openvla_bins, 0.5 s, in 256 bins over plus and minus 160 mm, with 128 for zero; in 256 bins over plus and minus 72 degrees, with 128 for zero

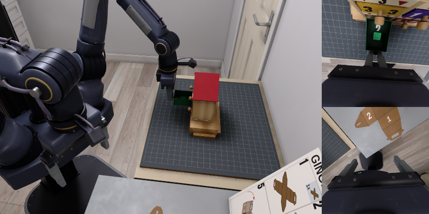R -167 117 539, 1 74 67, -61 53 -59, 110. L 37 -44 979, 7 75 66, -13 66 -74, 13. Base. Camera 700, -1 -75 -66

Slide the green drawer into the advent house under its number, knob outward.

128 128 128 128 128 128 255 135 129 127 128 128 128 20 128 128 128
